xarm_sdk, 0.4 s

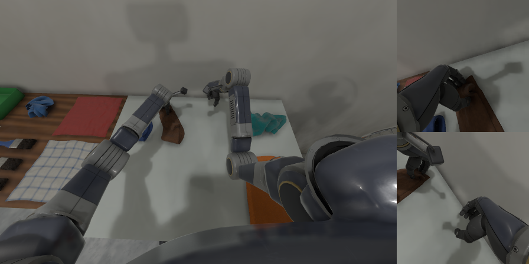R 584 -244 903, 1 1 -100, 99 13 1, 36, tips 15 21 124, 21 72 125, 4 73 125, -13 73 122, -28 75 109. L 675 -12 816, 0 0 -100, -99 -13 0, 37, tips 14 -21 124, 21 -72 125, 4 -73 125, -13 -71 122, -28 -73 109. Base. Head -17 57. Camera 100 -21 1431, 52 -16 -84, -29 -96 0
right.set_servo_cartesian([583.8, -243.7, 902.7, 179.2, -0.2, 97.7])
right.set_gripper_position(322)
right.move_thumb(15.3, 21.1, 124.4)
right.move_index(20.9, 72.4, 125.4)
right.move_middle(3.9, 72.6, 125.3)
right.move_ring(-12.6, 73.2, 121.6)
right.move_little(-28.0, 74.5, 108.7)
left.set_servo_cartesian([674.9, -12.4, 816.4, 179.9, 0.1, -82.4])
left.set_gripper_position(324)
left.move_thumb(14.1, -21.1, 123.9)
left.move_index(21.0, -72.5, 125.2)
left.move_middle(4.0, -72.9, 124.7)
left.move_ring(-12.7, -70.8, 121.8)
left.move_little(-27.8, -72.9, 109.3)
base.move(0.0, 0.0, 0.0)
head.move(-17.1, 56.9)

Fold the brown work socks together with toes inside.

right.set_servo_cartesian([584.3, -243.7, 902.5, 179.2, -0.1, 97.7])
right.set_gripper_position(321)
right.move_thumb(15.1, 21.8, 124.7)
right.move_index(20.9, 72.5, 125.4)
right.move_middle(3.9, 73.1, 125.3)
right.move_little(-27.9, 74.6, 108.7)
left.set_servo_cartesian([670.1, -12.3, 812.0, 179.9, 0.3, -82.3])
left.set_gripper_position(233)
left.move_thumb(15.1, -25.9, 124.6)
left.move_index(21.0, -66.3, 125.2)
left.move_middle(4.1, -66.7, 125.3)
left.move_ring(-12.7, -65.5, 121.8)
left.move_little(-27.8, -67.6, 109.3)
base.move(0.1, 0.2, 0.0)
